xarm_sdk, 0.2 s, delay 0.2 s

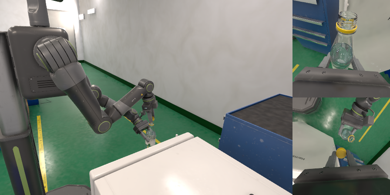R 540 -139 887, 24 3 -97, 72 66 20, 32. L 577 -85 710, 29 -80 -53, -94 -34 0, 60. Camera 54 -886 1342, 48 81 -35, 87 -50 4
right.set_servo_cartesian([540.1, -139.0, 887.0, 168.2, 8.1, 130.8])
right.set_gripper_position(251)
left.set_servo_cartesian([577.1, -84.8, 709.6, -179.7, -58.3, -70.3])
left.set_gripper_position(463)

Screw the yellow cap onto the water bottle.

right.set_servo_cartesian([567.4, -84.8, 870.2, 179.3, 1.1, 137.5])
right.set_gripper_position(203)
left.set_servo_cartesian([577.3, -84.6, 710.2, -179.7, -58.3, -70.3])
left.set_gripper_position(432)
